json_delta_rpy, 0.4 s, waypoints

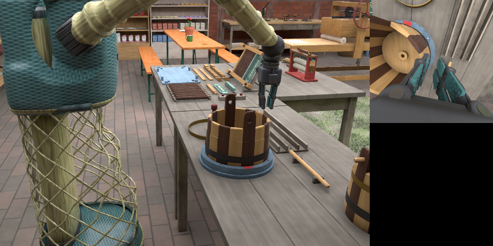R 808 -298 227, -3 -1 -100, 100 -1 -3, 21. Base. Camera 329 -1619 666, 10 93 -36, 99 -11 1

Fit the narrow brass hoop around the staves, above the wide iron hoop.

{"arm": {"position": {"x": -11.4, "y": 94.9, "z": -26.4}, "rotation": {"roll": -0.1, "pitch": -0.4, "yaw": -10.4}, "grip": 0.23}}
